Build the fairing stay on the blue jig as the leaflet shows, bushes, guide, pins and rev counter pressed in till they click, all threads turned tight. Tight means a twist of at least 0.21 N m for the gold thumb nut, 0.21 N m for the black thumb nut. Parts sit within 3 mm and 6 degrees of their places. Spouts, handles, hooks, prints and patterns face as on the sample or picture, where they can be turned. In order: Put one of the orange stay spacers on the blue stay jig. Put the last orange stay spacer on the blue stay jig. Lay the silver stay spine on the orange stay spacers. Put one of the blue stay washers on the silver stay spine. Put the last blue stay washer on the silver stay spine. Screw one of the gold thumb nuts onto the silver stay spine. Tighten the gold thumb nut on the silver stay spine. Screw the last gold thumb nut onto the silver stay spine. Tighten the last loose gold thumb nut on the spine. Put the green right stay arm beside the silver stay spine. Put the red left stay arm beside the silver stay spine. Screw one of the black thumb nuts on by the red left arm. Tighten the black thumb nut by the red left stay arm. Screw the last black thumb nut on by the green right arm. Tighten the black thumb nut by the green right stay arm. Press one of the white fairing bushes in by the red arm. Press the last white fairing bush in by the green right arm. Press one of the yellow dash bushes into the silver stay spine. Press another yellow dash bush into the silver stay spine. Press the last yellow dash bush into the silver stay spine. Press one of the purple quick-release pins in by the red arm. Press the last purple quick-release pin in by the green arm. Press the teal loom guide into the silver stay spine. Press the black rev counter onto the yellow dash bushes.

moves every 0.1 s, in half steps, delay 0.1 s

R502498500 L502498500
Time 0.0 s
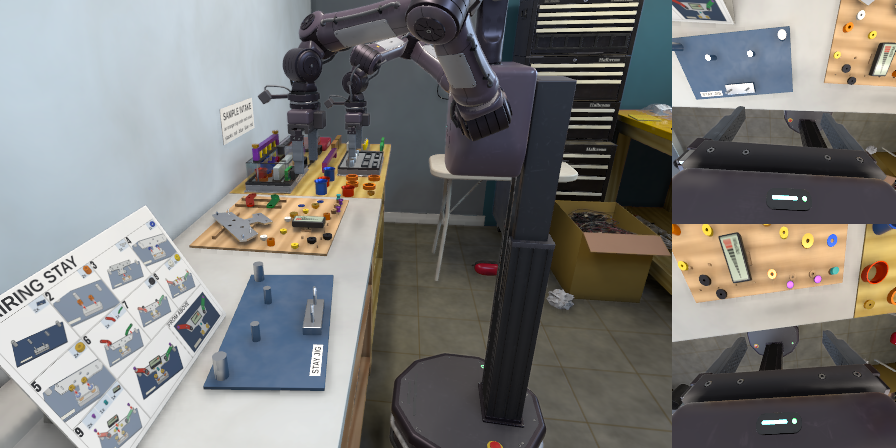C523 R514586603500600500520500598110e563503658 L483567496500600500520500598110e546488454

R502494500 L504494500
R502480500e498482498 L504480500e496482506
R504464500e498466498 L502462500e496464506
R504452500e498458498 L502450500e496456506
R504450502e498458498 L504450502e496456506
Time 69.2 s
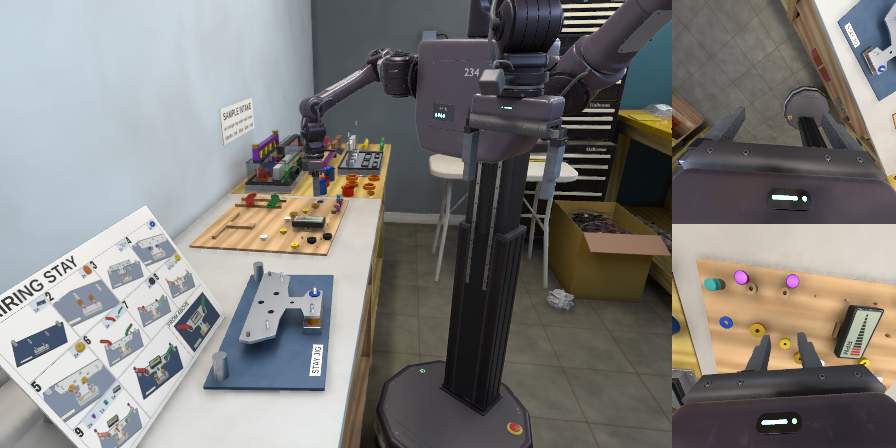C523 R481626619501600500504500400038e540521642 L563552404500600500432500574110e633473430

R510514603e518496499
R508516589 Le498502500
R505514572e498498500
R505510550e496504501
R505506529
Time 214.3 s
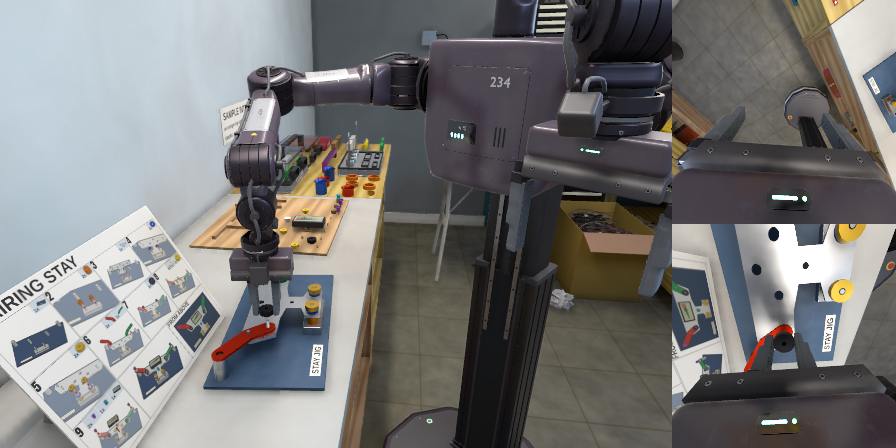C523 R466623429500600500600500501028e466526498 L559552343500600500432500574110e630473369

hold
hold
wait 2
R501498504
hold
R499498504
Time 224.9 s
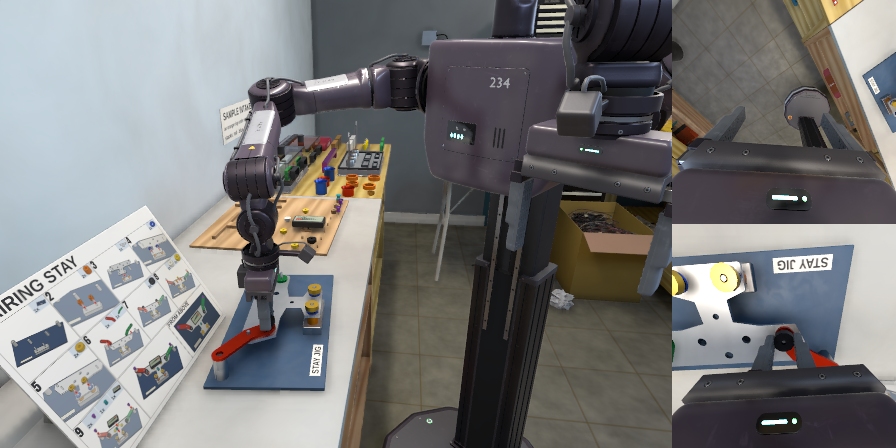C523 R465629429500600500490500400027e466532498 L559552343500600500432500574110e630473370

R504498501500608500500e503516496
R504498501500610500500e502510498
R504500501500610498500e501500494
R504500501500610500500
R504500501500610500500e501500496
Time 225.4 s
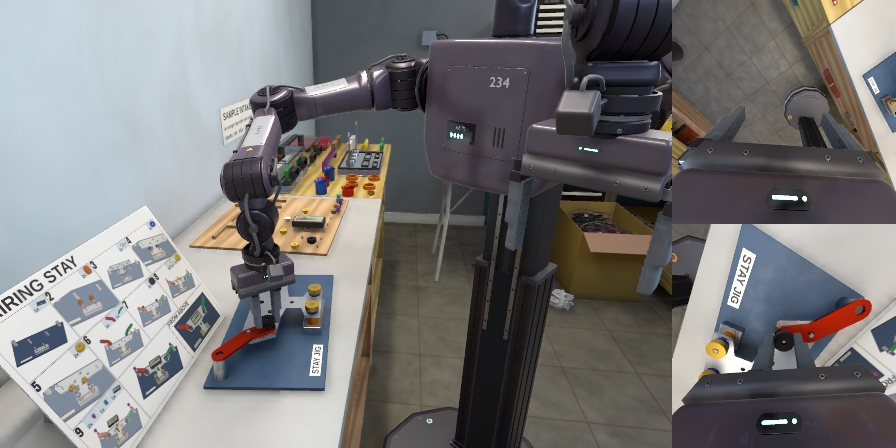C523 R465629430500600500409500458027e467535499 L558552343500600500432500574110e630473370

R502500500498610500500e499496492
R502500500500608500500
R502500500500610500500e501502494
R502500500498610500500
R502500500500610500500
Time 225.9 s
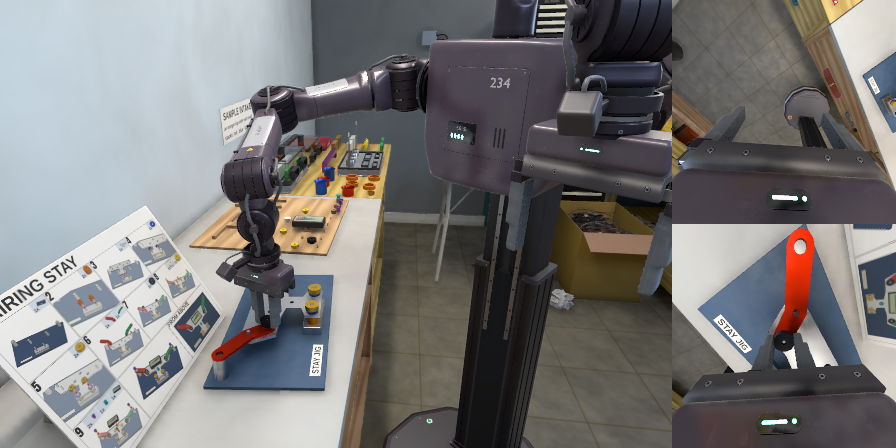C523 R466629430500600500418500557027e467536499 L559552343500600500432500574110e629473370

R502500500500604500510e503514496
R500500500498564500500
R500500500500522500500
R500500500500504500500
hold
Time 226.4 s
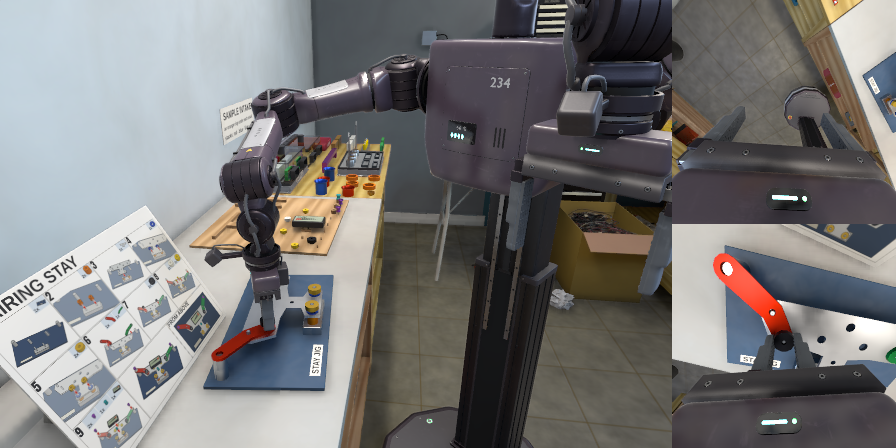C523 R466629429500600500474500597028e467538499 L559552343500600500432500574110e629473370

R502498502
hold
hold
hold
hold
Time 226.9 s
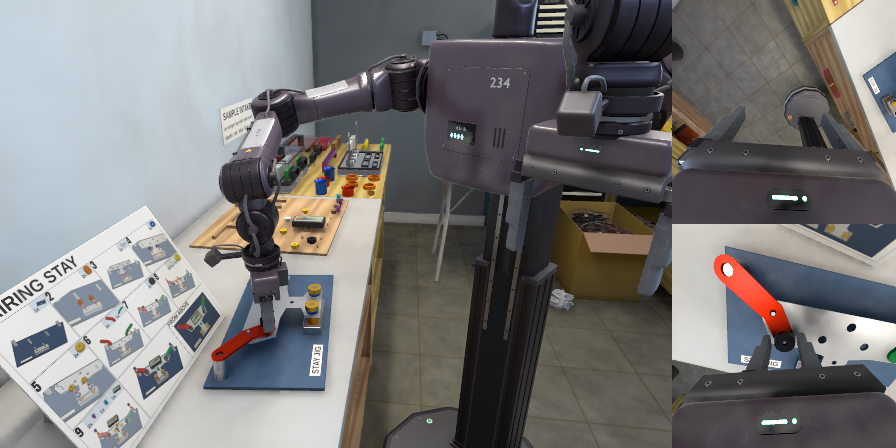C523 R466629429500600500474500597037e467538499 L559552343500600500432500574110e630473370

R502500502500454500500
R502500502500408500500
R502498502500390500500
R502498502498390500500e497478491
R502498502498390500500
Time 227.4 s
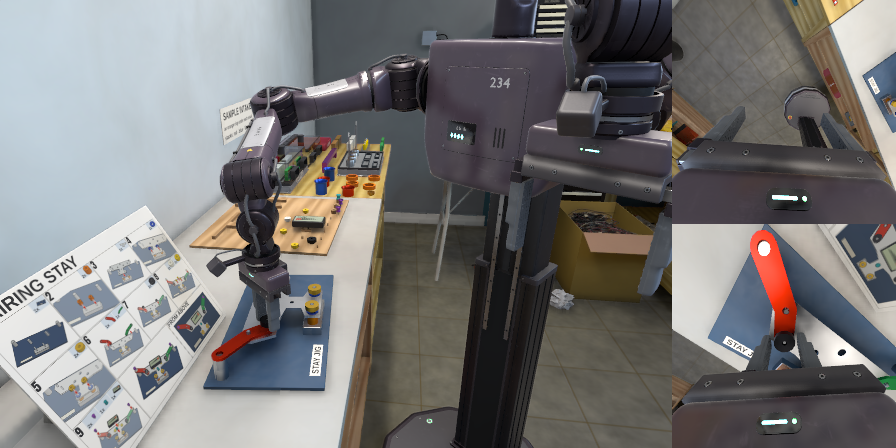C523 R466629429500600500427500569037e467536499 L559552343500600500432500574110e629473370

R500498502500390500500
R502498502500390500500
R500498500498390502500e499478486
R502500502500390502500
R502498502500390500500
